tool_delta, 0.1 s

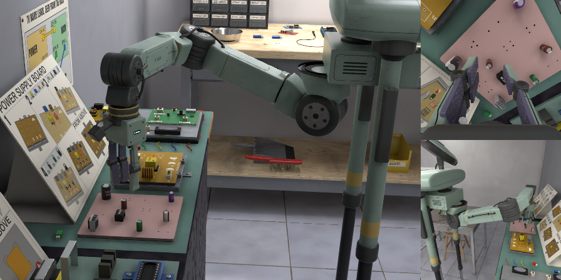R -172 588 1240, 1 100 0, 71 -1 -70, 38. Base. Camera 669, 1 37 93, 100 -2 0

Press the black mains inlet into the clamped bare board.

R481512505500499550500
